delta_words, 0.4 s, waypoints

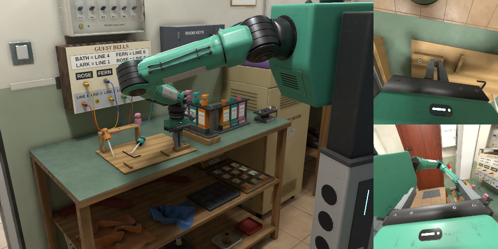R 432 76 1442, -80 7 -60, -60 -4 80, 110. L -50 555 1353, 1 100 0, -79 0 -61, 9. Base. Camera 594, -1 32 95, 100 2 0

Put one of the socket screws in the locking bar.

R right 0 tipaway 0 L up 9 close 9 B500500500
